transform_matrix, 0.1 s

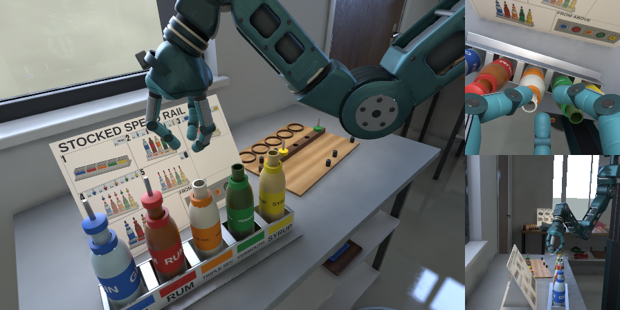R 562 164 292, 9 -5 -99, -67 -74 -3, 26, tips 0 -21 152, 18 11 153, -19 11 152. Base. Camera 293 481 503, 42 -74 -52, -89 -46 -6
matrix: 0.733 -0.674 0.094 0.562 -0.673 -0.738 -0.049 0.164 0.103 -0.027 -0.994 0.292; gripper: 0.026; thumb: 0.000 -0.021 0.152; index: 0.018 0.011 0.153; middle: -0.019 0.011 0.152
base: 0.000 0.000 0.000

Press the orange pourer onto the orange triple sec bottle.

matrix: 0.769 -0.635 0.073 0.557 -0.634 -0.772 -0.036 0.112 0.079 -0.019 -0.997 0.274; thumb: 0.000 -0.022 0.153; middle: -0.019 0.010 0.152
